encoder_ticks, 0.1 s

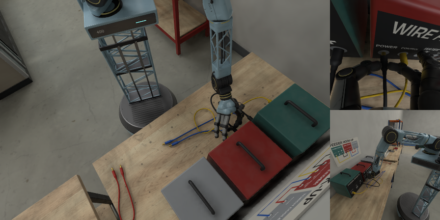R joints -57 74 -12 94 50 -29 71, 688 489 942, 71 8 -70, 32 -93 21, 13, tips 0 -21 159, 30 94 177, 0 16 161, -30 95 176. Torso joints 835. Base. Camera 1019 143 1952, -47 1 -88, 22 97 -11
1405,2894,1914,3114,2613,1719,2852,13,0,-21,159,30,94,177,0,16,161,-30,95,176,835,0,0,2048

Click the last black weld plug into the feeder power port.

1401,2898,1908,3107,2635,1725,2845,0,0,-5,150,30,93,176,0,-7,147,-30,95,176,835,0,0,2048
